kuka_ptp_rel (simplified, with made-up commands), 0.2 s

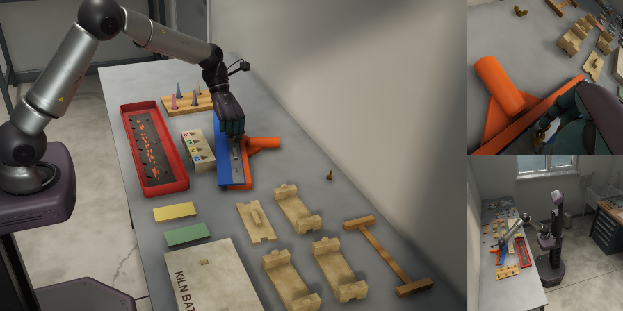R joints -10 41 11 78 -46 73 117, 611 51 892, 1 1 -100, 19 -98 0, 6, tips 9 32 124, 16 63 125, 7 44 68, -10 41 61, -21 40 55. Torso joints 591. Base. Camera 250 -1001 1578, 27 78 -56, 95 -32 1

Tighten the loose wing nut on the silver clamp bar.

GRIP(0.0)
